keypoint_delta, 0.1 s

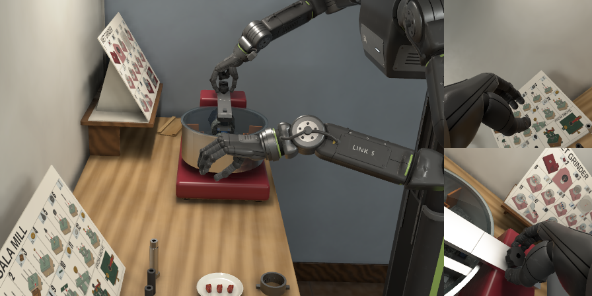R 34 550 1711, 3 100 1, -99 3 14, 32, tips 10 18 104, 22 62 105, 5 62 105, -7 33 50, -18 33 45. L 2 491 998, -58 82 -2, 82 58 2, 22, tips 12 -22 104, 18 -57 106, 3 -57 106, -11 -58 102, -23 -59 92. Base. Camera 795, 2 40 91, 100 -5 0

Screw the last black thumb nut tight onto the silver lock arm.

R501497502497501528491499472t501497500i499502500m500502500r499500503l500500503 L499500500501500500501500500i500500500m500500500l499500500 B500500500
